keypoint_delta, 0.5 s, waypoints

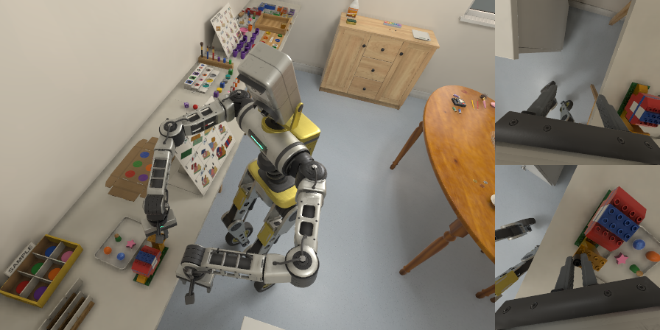R -223 999 516, 0 100 0, -88 0 -48, 14. L -71 965 330, 0 100 0, -96 0 29, 75. Base. Camera 1892, 7 74 67, 100 -10 0

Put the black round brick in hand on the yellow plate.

R499502500487501493512501507 L500500500 B500500500
